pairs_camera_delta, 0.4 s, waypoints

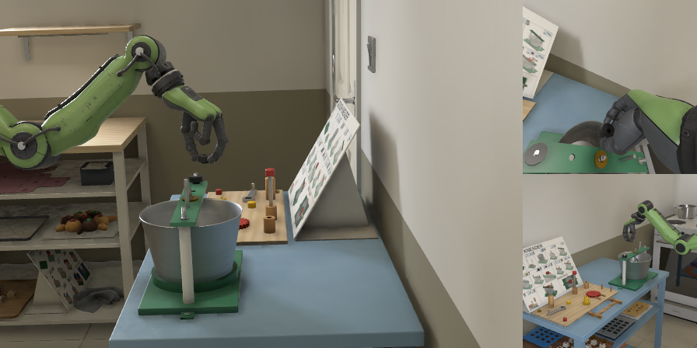R -111 -37 1485, 3 97 24, 93 6 -36, 22, tips 16 28 124, 24 65 125, 6 65 125, -10 43 55. Base. Camera 571, -3 -97 -24

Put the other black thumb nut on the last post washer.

position x=-28 y=+44 z=-132 rotation rx=+0.4 ry=+21.9 rz=+5.6 grip=-15 thumb thumb_x=+1 thumb_y=+11 thumb_z=-3 index index_x=-1 index_y=-5 index_z=-1 middle middle_x=+1 middle_y=-5 middle_z=-2 ring ring_x=+0 ring_y=+0 ring_z=+0 | base forward=+0 left=+0 turn_left=+0.0
